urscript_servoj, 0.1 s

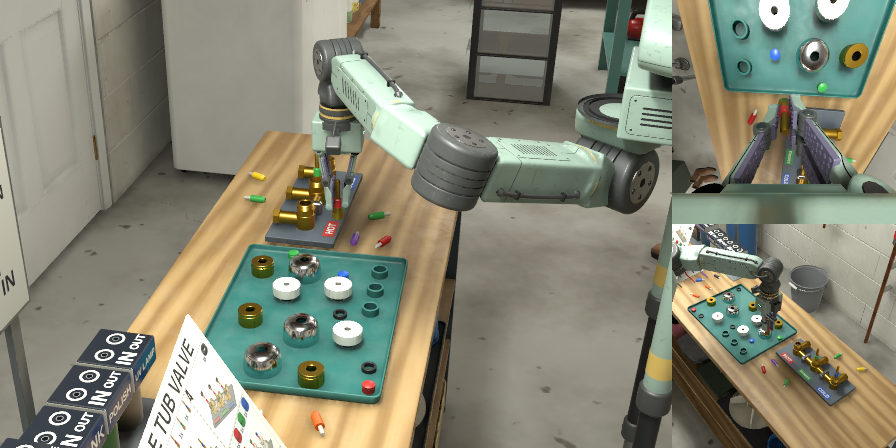R joints -61 105 79 110 -108 -95 27, 670 29 131, -1 0 -100, 98 21 -1, 12. Torso joints 559. Camera 205 1430 869, 28 -84 -47, -95 -32 1
servoj([-1.0697, 1.8362, 1.3848, 1.9282, -1.8930, -1.6552, 0.4652])
rq_move(230)
set_torso([0.559])

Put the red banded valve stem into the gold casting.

servoj([-0.9096, 1.8458, 1.4307, 1.7845, -1.8708, -1.6472, 0.4555])
rq_move(237)
set_torso([0.560])
